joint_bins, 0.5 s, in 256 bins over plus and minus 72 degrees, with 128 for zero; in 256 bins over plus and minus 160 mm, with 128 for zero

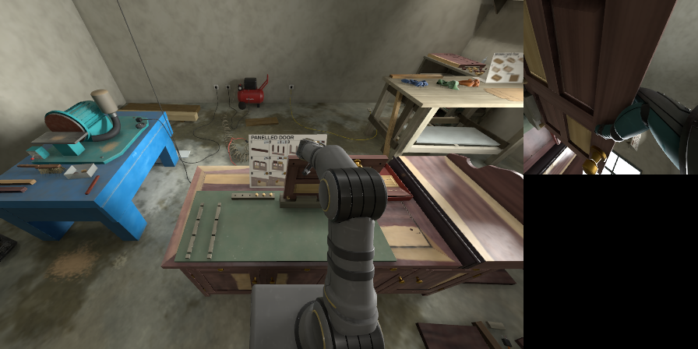R joints -4 29 -4 91 108 -42 -154, 595 -138 309, -6 -83 -55, 99 3 -14, 19, tips 16 23 105, 19 56 103, 3 54 103. Torso joints 582. Base. Head 0 45. Camera 21 159 806, 71 0 -71, 0 -100 0

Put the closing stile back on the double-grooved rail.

130 122 132 123 137 122 114 118 127 113 129 128 140 130 129 139 130 128 128 128 128 128 128
